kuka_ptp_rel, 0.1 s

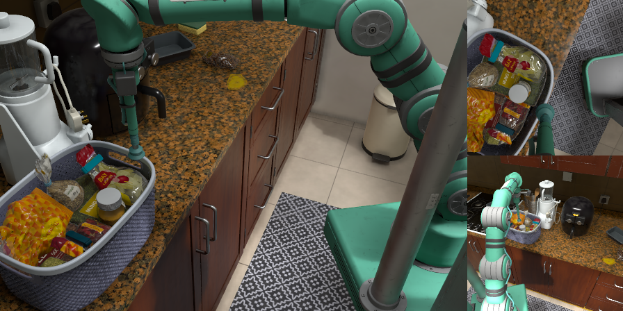R joints -76 31 0 66 -31 101 44, 206 595 260, 0 0 -100, 0 -100 0, 40. Torso joints 591. Camera -556 563 890, 75 -16 -65, -18 -98 2

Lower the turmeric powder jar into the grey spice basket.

END
